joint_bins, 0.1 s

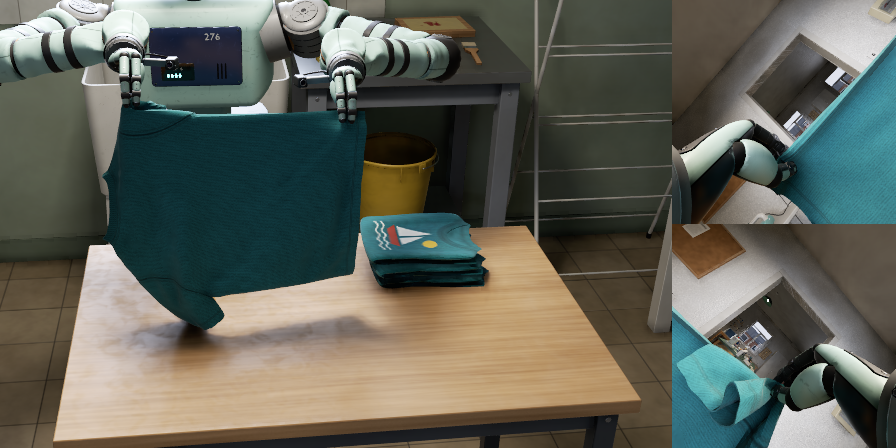R joints 88 50 -55 106 40 -89 100, 639 -90 414, 75 3 -66, 66 3 75, 0, tips 14 36 103, 18 47 105, 4 46 104. L joints 68 70 -43 112 35 -65 88, 640 238 378, 75 -3 -66, -66 3 -75, 0, tips 13 -36 103, 18 -47 105, 3 -45 104. Torso joints 240. Base. Camera 2079 33 941, -88 12 -46, 12 99 2

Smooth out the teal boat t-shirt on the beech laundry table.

131 125 127 118 124 135 124 0 128 128 128 128 128 128 128 128 128 133 123 127 119 125 131 125 0 128 128 128 128 128 128 128 128 128 128 128 128 128
